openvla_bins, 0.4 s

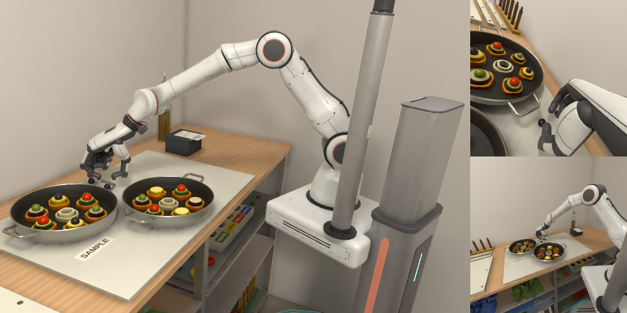R -414 74 1286, -9 93 36, -99 -3 -17, 14, tips 24 42 155, 24 92 156, 9 62 105, -14 57 94, -30 55 85. Base. Camera 599, 8 -93 -35

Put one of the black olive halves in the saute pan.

127 144 134 128 128 128 25 128 128 128 128 128 128 128 128 128 128 128 128 128 128 128 128 128 128
